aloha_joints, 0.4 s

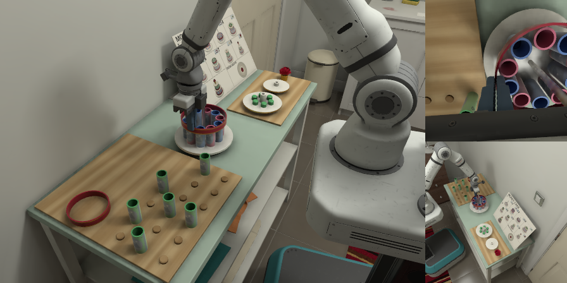R joints 9 36 115 1 28 2, 557 -73 860, -1 0 -100, -19 -98 0, 2. Torso joints 530. Base. Camera 238 690 1447, 25 -75 -62, -95 -32 0
[0.154, 0.632, 2.008, 0.010, 0.483, 0.030, 0.02, 0.530, 0.000, 0.000, 0.000]

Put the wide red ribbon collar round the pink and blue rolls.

[0.154, 0.632, 2.007, 0.008, 0.485, 0.032, 0.13, 0.530, 0.000, 0.000, 0.000]
